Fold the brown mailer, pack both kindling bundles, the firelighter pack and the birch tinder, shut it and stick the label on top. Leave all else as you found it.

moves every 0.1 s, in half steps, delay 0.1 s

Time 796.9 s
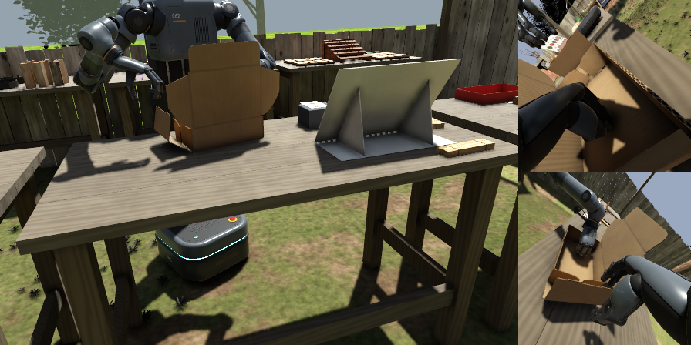C523 R405549540511599498599489506057t517510624i527583625m506584625r484584621e333543604 L469593575506599487587501550000t516460622i524450624m506450624r487444621e503545677

R492514494509514497500
R475532488519540493500
R462550483526558489500
R459560486529564490500
R469568491527556491500
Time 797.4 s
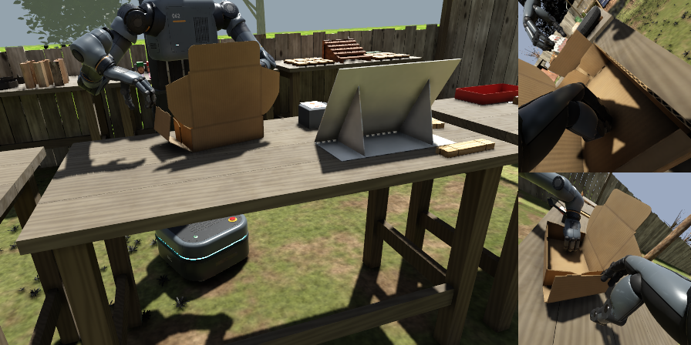C523 R399557538518598508595484473057t517510624i527583625m506584625r484584621e332546611 L469593575506599487587501550000t516460622i524450624m506450624r487444621e503545677

R486576497522544491500
R500582503516532493500
R510582507511520495500
R514578509509516495500e526522536
R513574507507514496500
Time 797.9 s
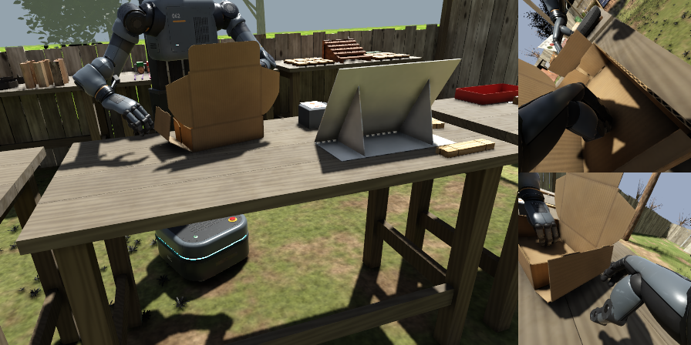C523 R398578539530594517579485441057t517510624i527583625m506584625r484584621e335552626 L469593575506599487587501550000t516460622i524450624m506450624r487444621e503545677

R521552511506510497500
R535522519
R543500523500500500500
R540490520500496497500
R536486518500494494500
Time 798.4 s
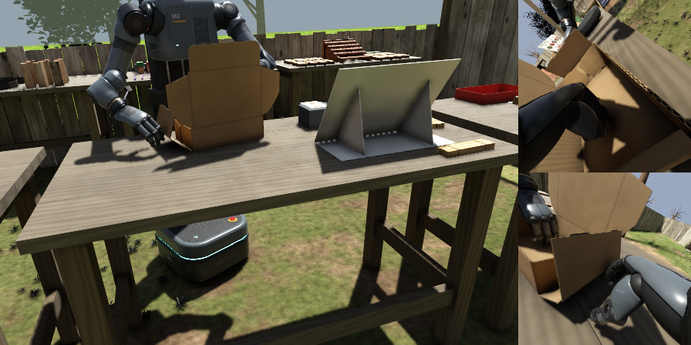C523 R405586544533592518575485436057t517510624i527583625m506584625r484584621e340556632 L469593575506599487587501550000t516460622i524450624m506450624r487444621e503545677

R531486515502492493500
R525486512502490490500 Lt500498500
R525484509500490486500
R524484508501486483500
R522484506501482480500 Lt501498499
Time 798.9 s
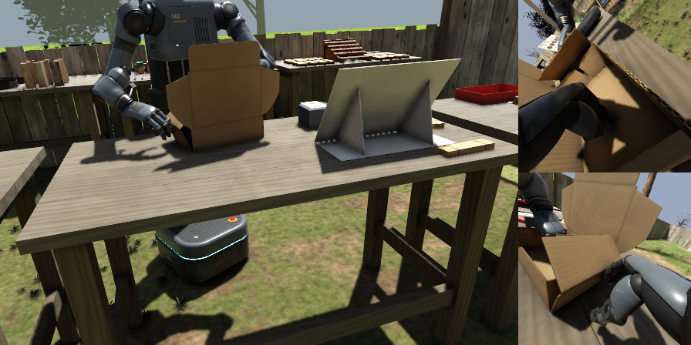C523 R413582548541589522579478442057t517510624i527583625m506584625r484584621e342556633 L469593575506599487587501550000t515460623i524450624m506450624r487444621e503545677

R521482505498478477500i500501500
R521478502494472476500
R525476501487464474500
R531478498481456474500i500502500
R537484501474452478500
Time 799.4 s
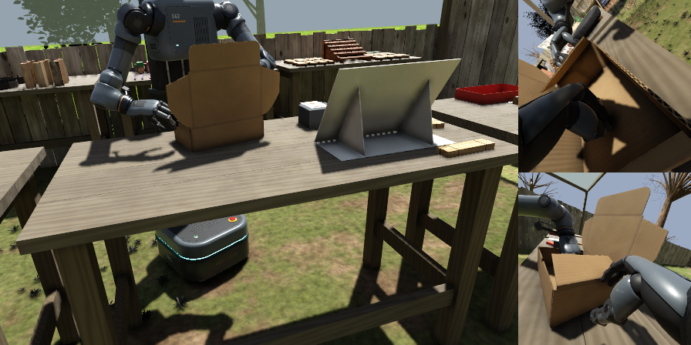C523 R418575549552580528584457468055t517510624i527580625m506584625r484584621e344557626 L469593575506599487587501550000t516461623i524451623m506450624r487444621e503545677

R540494501467454485500i500503500 Lt501495499i500498501
R541500503459456492500i500501500 Lt502490497i500501500m500502499
R539504504456458500500i500499500m500504501 Lt502487496i500503499m500503498r500501500
R535502502453462508500i500499500e515494464
R531502504456468514500e508492471
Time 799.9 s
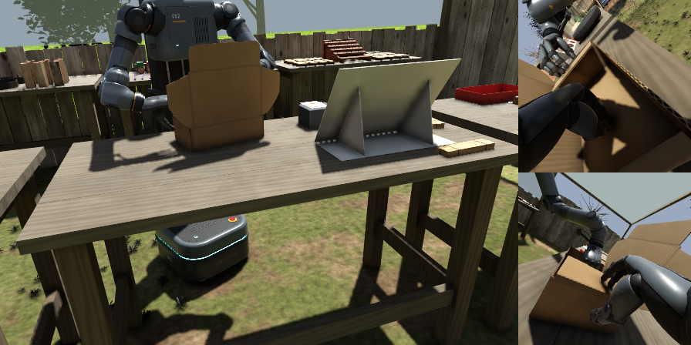C523 R428574550548585520583448522057t517510624i527584625m506584625r484584621e349556612 L469593575506599487587501550000t515459622i524450623m506450624r487445621e503545677

R527500505460478519500 Lr500501500
R520498506464488520500 Lt503488497i500504499
R514498506475496515500m500499500
R506500503490500507500 Li500504498r500501500
Lt502496499i500500499m500501500r500500501
